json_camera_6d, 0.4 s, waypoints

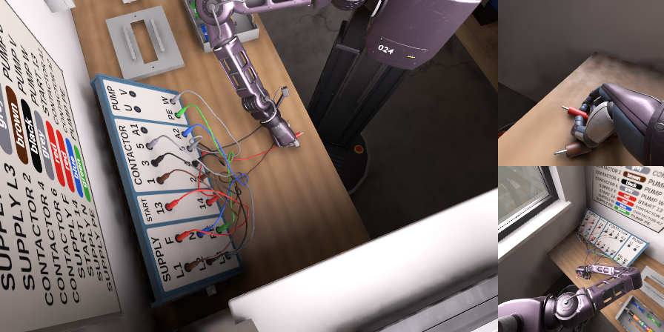R 142 -90 1059, 40 9 91, 43 86 -27, 1, tips 15 30 89, 15 50 91, 5 37 54, -8 33 49, -18 33 44. Base. Camera 958, 4 -34 -94
{"arm": {"position": [0.142, -0.090, 1.059], "rotation": [0.806, -0.504, -0.311, 0.432, 0.860, -0.273], "gripper": 0.001, "thumb": [0.015, 0.030, 0.089], "index": [0.015, 0.050, 0.091], "middle": [0.005, 0.037, 0.054], "ring": [-0.008, 0.033, 0.049], "little": [-0.018, 0.033, 0.044]}, "base": [0.000, 0.000, 0.000]}

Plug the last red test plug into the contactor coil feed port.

{"arm": {"position": [0.139, -0.099, 1.030], "rotation": [0.803, -0.518, -0.295, 0.448, 0.851, -0.275], "gripper": 0.000, "thumb": [0.016, 0.040, 0.084], "index": [0.017, 0.039, 0.085], "middle": [0.005, 0.038, 0.053], "ring": [-0.009, 0.034, 0.048], "little": [-0.018, 0.034, 0.043]}, "base": [0.000, 0.000, 0.000]}
